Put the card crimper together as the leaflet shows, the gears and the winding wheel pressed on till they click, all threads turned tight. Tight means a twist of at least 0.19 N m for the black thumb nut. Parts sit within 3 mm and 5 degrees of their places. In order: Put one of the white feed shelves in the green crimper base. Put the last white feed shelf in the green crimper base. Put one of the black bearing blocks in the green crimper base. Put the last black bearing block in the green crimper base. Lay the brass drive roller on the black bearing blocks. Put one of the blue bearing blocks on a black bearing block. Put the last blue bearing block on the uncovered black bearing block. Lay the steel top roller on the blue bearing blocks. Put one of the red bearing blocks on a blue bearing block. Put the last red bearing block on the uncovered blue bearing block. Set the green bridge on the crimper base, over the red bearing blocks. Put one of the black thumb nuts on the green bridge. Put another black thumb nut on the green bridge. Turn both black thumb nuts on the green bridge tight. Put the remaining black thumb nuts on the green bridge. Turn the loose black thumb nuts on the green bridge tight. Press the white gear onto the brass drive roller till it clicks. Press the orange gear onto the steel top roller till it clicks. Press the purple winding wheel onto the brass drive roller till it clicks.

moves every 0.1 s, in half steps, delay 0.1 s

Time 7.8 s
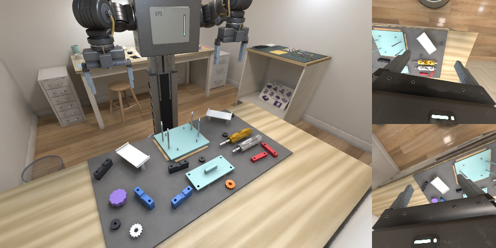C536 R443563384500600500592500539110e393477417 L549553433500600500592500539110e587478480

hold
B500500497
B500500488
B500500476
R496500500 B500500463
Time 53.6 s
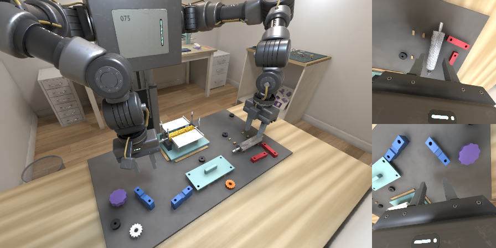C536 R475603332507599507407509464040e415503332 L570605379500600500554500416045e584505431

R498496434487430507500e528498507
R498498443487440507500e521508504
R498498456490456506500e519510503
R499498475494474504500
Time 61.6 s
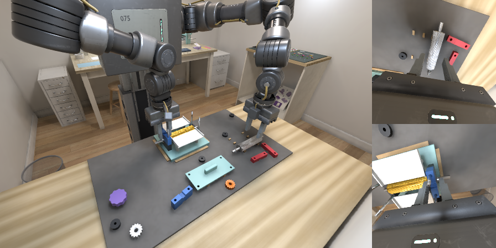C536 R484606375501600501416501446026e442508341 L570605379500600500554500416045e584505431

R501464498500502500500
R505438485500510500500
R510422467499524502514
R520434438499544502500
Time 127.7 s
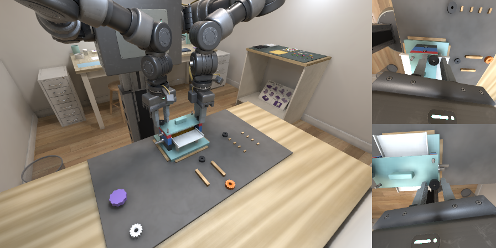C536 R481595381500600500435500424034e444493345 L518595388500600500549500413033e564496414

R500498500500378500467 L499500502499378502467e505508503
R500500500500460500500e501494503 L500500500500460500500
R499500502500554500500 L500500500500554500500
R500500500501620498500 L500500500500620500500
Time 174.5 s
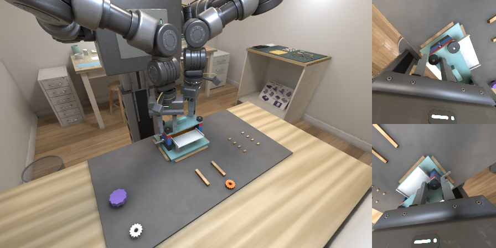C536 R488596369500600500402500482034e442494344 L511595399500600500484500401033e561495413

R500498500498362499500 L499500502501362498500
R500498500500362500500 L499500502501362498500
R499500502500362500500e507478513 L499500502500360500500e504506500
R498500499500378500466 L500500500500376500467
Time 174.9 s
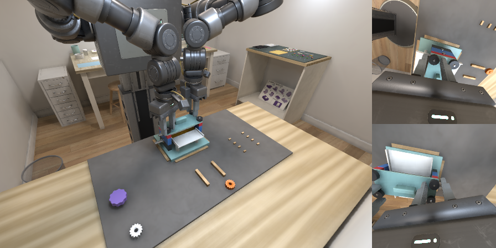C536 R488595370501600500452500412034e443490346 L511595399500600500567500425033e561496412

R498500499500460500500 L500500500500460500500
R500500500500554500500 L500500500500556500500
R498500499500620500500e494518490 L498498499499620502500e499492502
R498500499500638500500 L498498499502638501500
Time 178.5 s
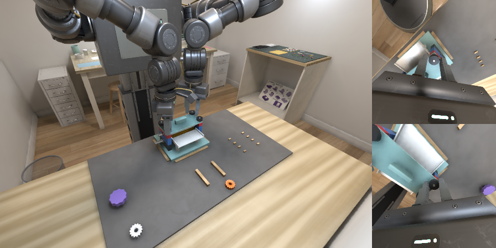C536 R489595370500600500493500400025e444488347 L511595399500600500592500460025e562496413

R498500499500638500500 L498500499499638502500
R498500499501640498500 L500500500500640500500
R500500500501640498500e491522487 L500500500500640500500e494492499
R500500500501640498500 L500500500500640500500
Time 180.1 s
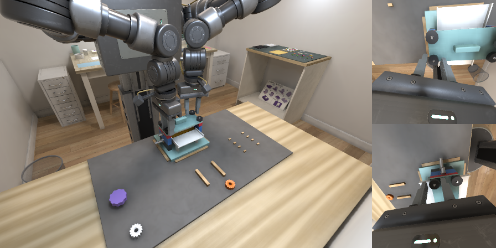C536 R488596369501600500433501574033e441500341 L511595399500600500408500462033e560493413

R500500500500360500500 L499500502500360500500
R500500500500360500500 L500500500500360500500e502504501
R500500500498362499500 L500500500500362500500
R500498500498362499500e509476513 L500500500500362500500
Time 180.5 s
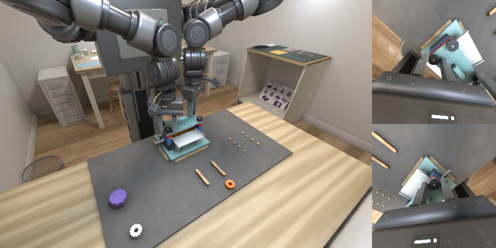C536 R488595369501600500402501482033e442495343 L511595399500600500483500401033e561494413

R500498500498362499500 L499500502500362500500
R499500502499360502500 L499500502500360500500e503504499
R499502502499360502500 L500500500502360501500
R500500500500360500500e508476515 L500500500502360501500
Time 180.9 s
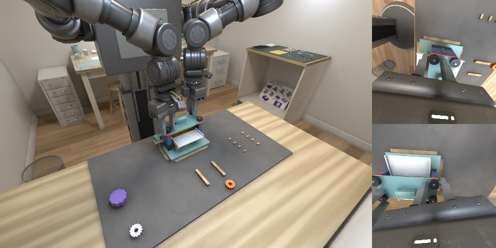C536 R488595370500600500443500418033e443491345 L511595399500600500558500418033e562496413

R500498500500378500467 L500500500500376500467
R500498500500460500500 L500500500501460498500
R500498500500554500500 L500498500500556500500e494492499
R498500499501620498500 L499498502500620500500
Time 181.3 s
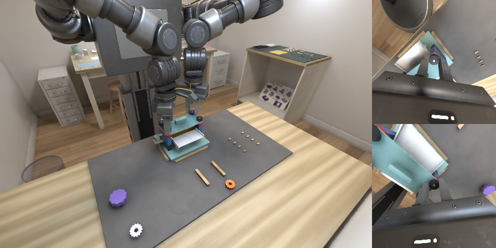C536 R489595370500600500493500400024e444488347 L511595399500600500592500460024e562497413

R498500499501638498500 L500498500500638500500
R498500499500640500500e493520487 L500498500500640500500
R500500500500640500500 L500498500500640500500
R500500500500640500500 L500498500500640500500e496488500
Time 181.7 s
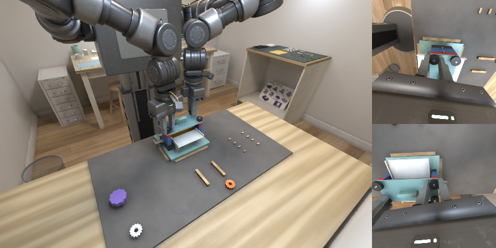C536 R488595369501600500420500440023e443492345 L511595399500600500529500404024e562496413

R499500502502640501500 L500498500500638500500
R499500502503638499500e495520493 L500498500500638500500
R502500501501640498500 L501498498500640500500
R502500501500638500500 L501498498500640500500e497490501
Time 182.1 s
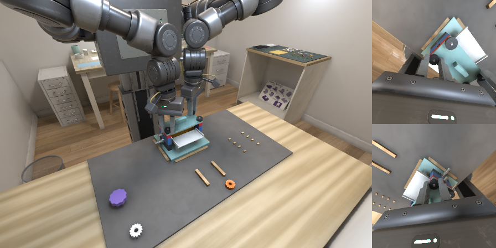C536 R488595369500600500403500526023e441496343 L511595399500600500443500418024e561494413

R502500501500638500500 L499498497499638502500
R502500501501638498500 L499498497499638502500e495486502
R502500501501632498500 L499498497499630502500
R503500499501592498500 L499498497499590502500
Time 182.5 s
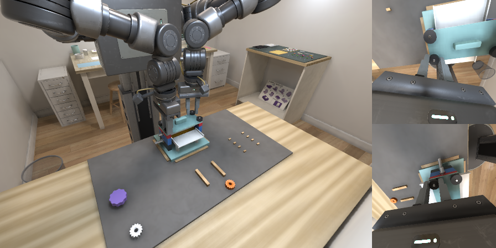C536 R488595370500600500469500595023e441501341 L511595399500600500400500503024e560492413

R503500499 L499498497499542502500
hold
hold
hold
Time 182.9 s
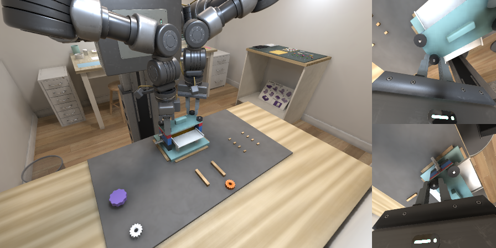C536 R488595370500600500488500599023e440502341 L511595399500600500402500522024e560492413

R503500499501450498510e504486506 L497498496500450500510
R503500499501400498500 L497498496500400500500
R503500499500366500500 L499498497500364500500
R500500500500360500500 L500498500500358500500e508508502
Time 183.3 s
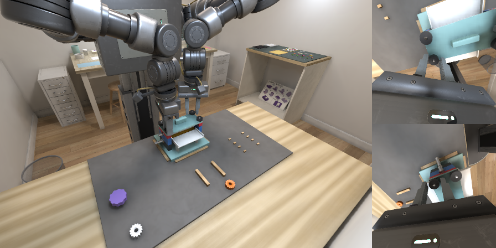C536 R488595370500600500451500587033e441500341 L511595399500600500401500484034e560493412

R500498500500360500500 L500500500500360500500
R500498500500360500500e504474509 L499500502500362500500e502502501
R500500500498362499500 L500500500500362500500
R500500500498360499500 L500500500500362500500
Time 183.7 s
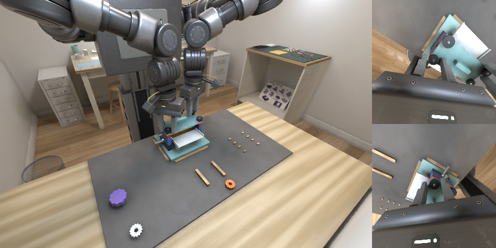C536 R488595369500600500400500505033e442495343 L511595399500600501462500408034e561494413

R499500502500362500500e506478510 L500500500501362498500e503506499
R500500500500360500500 L500500500501360498500
R500498500500362500500 L499500502501360498500
R500500500500362500500e507478513 L499500502500360500500e502506501
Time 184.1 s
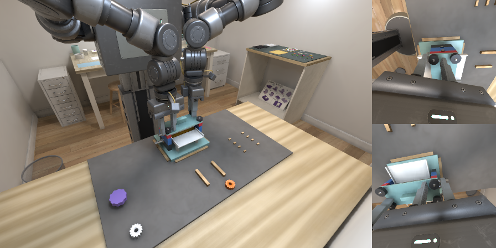C536 R488595369500600500434500425033e443492345 L511595399500600501549501413034e562496413

R500498500498362499500 L499500502500362500500
R500500500498376499467 L500498500500378500466
R499500502500458500500 L500500500500460500500
R500500500500556500500e497508496 L498500499500554500500e496494498
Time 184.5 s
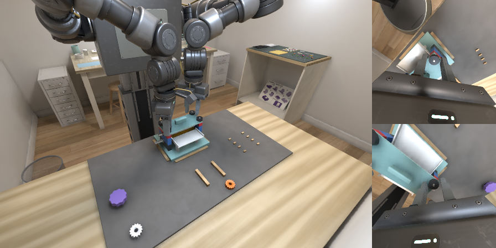C536 R488595369501600500500500400031e444489347 L511595399500600500594501466034e562496413

R498500499500620500500 L500500500500618500500
R498500499500638500500 L498500499500638500500
R500500500502638501500e493520487 L498500499500640500500e498492499
R500500500503640499500 L498500499500640500500
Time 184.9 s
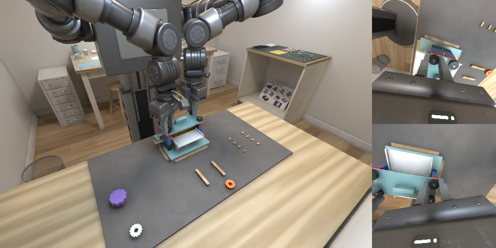C536 R488595369500600500426500432024e443492345 L511595399500600500539500408024e562495413

R500500500501638498500 L498500499499638502500
R500500500501638498500e492520489 L498500499499638502500e497492501
R500500500501640498500 L498500499500640500500
R502500501501638498500 L498500499500638500500
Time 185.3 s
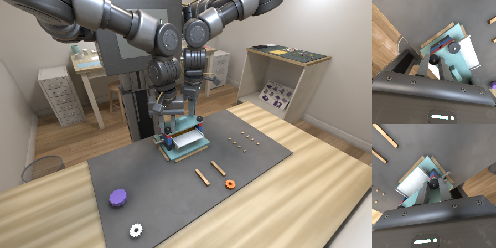C536 R488595369500600500401500515024e442496343 L511595399500600500452500412024e561494413

R502500501501638498500e492522489 L498500499500638500500
R502500501501638498500 L498500499500638500500
R502500501499640497500 L498500499502640501500e496490500
R502500501499624497510 L498500499502624501510
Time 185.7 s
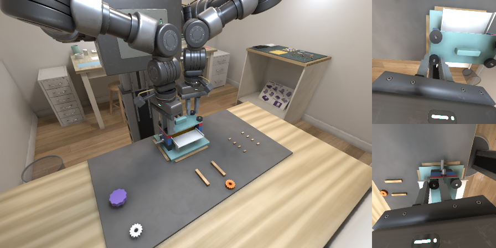C536 R488595369500600500440500580024e441499342 L511595399500600500404500471024e561493413

R503500499501548498509e498504499 L498500499500546500509
R501500498500460500500 L498500499500458500500
R498500499500400500500 L498500499500398500500e506502501
R499500502500382500500 L500500500500380500500
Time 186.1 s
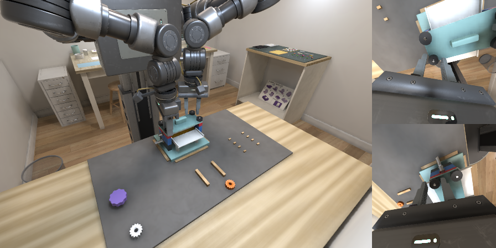C536 R488595369500600500455500589034e441500341 L510595399500600501401500488034e560493413

R500498500500378500500 L502500501500376500500
R500498500500378500500e504480509 L500500500500378500500e504504502
R500500500498378499500 L502498501500378500500
R499500502500378500500 L500498500501380498500
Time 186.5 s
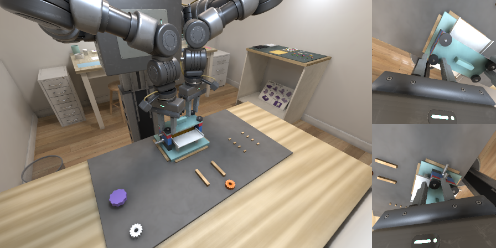C536 R488595369500600500405500531034e441497342 L511595399499600500439500421033e561494413

R499500502500378500500e506480510 L499498502501380498500
R500500500500378500500 L500500500501378498500
R500500500498378499500 L500500500500378500500e500504500
R500500500498394499467 L500500500500392500467
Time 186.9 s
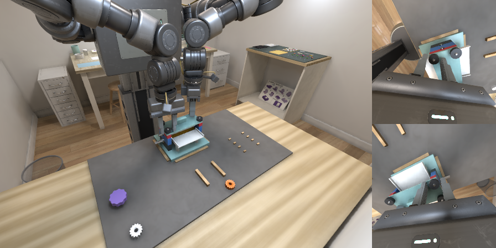C536 R488595369500600500411500455034e442494344 L511595399500600501512501401033e561495413

R500498500500464500500 L500500500500464500500
R500498500500542500500 L499500502500542500500
R500498500500598500500e496512494 L500500500500598500500
R500498500500614500500 L500500500500614500500
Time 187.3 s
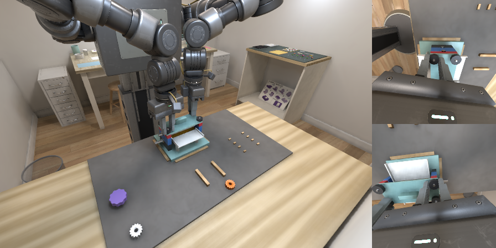C536 R488595369500600500418500443023e443493345 L511595399500600501526501403023e562495413

R500498500500618500500 L500500500500616500500e492488498
R500498500501618498500 L500500500500616500500
R500500500501616498500e495514493 L501500498499618502500
R502500501503616499500 L500500500499618502500
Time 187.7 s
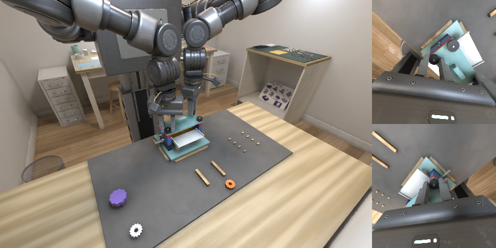C536 R488595369501600499401501513025e442496343 L511595399500600501455501411025e561494413

R502500501502616501500 L501500498499616502500
R501500498500610500500 L499500497500608500500
R501500498500576500500 L499500497500576500500
R500500500500538500500 L498500499e494490499
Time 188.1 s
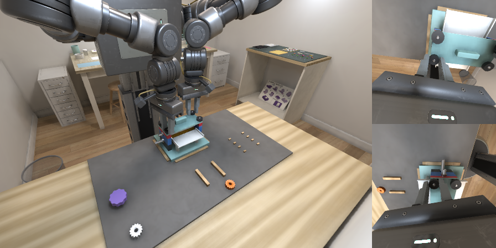C536 R488595370500600500436500577025e441500342 L511595399500600501406500465025e561493413

L498500499499512502500e497494501
hold
hold
hold
R501500498500530500500 L498500499500532500500
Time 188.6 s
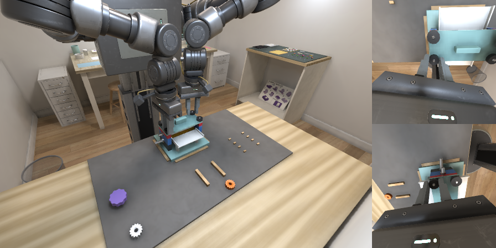C536 R488595370500600500440500580024e441500341 L511595399500600501405500469024e560493413

R501500498501554498500e498504499 L498500499500556500500
R501500498501550498500 L498500499499552502500
hold
R501500498500510500500
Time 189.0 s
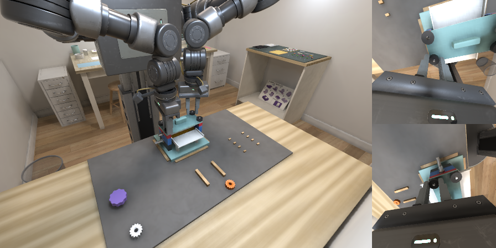C536 R488595370501600500458500591023e440500341 L511595399500600501400500493024e560492413

hold
hold
R501500498498512499500
R501500498498520499500 L498500499500500500500
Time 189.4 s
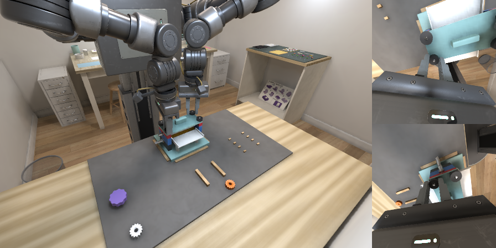C536 R488595370500600500460500592023e440500341 L511595399500600501400500495023e560492413

R501500498500532500500
R501500498500540500500
R501500498500538500500
R500500500500528500512 L498500499500500500513
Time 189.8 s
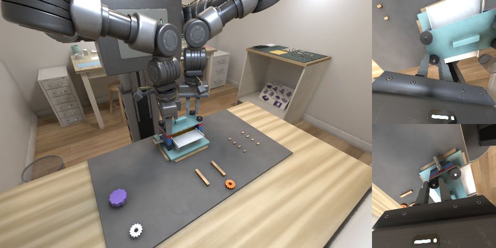C536 R488595370500600500475500597024e440501341 L511595399500600501400500496023e560492413

R498500499500516500500
hold
hold
R500498500 L502496501
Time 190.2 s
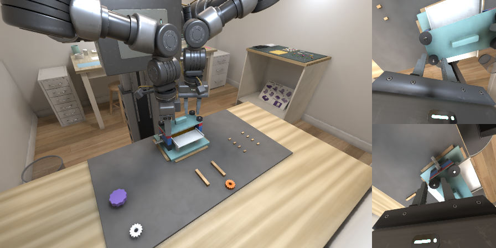C536 R488595369500600500487500599036e440502341 L510595399500600501400500496036e560492412

R499486497500496500500 L502482501
R497472492499488502500 L500468500499496502500
R494468477498468504500 L496464498499478511500
R491476464499446506516 L496468496500456518464
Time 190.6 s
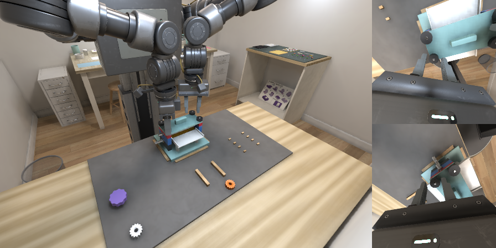C536 R488593369500600500484500599036e440500341 L511592399500600500400500495036e560490414

R490488453498430508500e490474502 L497480492498438526500
R490498448500426509500e494478504 L498490490499430529500
R490504445500424509500e495484502 L496496489500428531500
R487504446500424509500e496486503 L496496489500428531500
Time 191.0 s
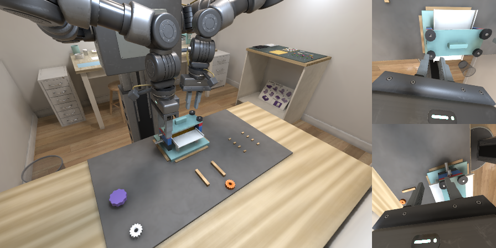C536 R486590361496600498447499585052e438495341 L510588398486599497409486462018e570491421

R487504446500424509500e498486504 L495496488502428532500
R487502446502424510500e500486504 L494496490505428534500
R487504446502422510500e502488505 L496496489509430536500
R487504446504424511500e504486506 L499496488511432537500
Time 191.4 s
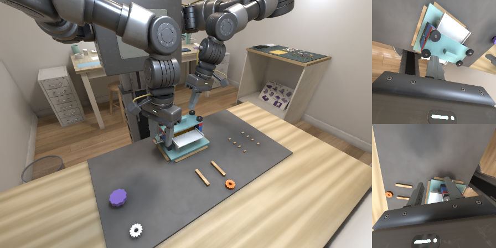C536 R484591349491599496411494544052e437492342 L509587395467593486446469422000e584501433

R487504446504424511500 L497496487514434539500
R490504445505424512500 L495494488516434539500
R489506447505424512500 L496494489519436541500e538544553
R489508447505424512500e506508501 L496494489520438544500e534544553
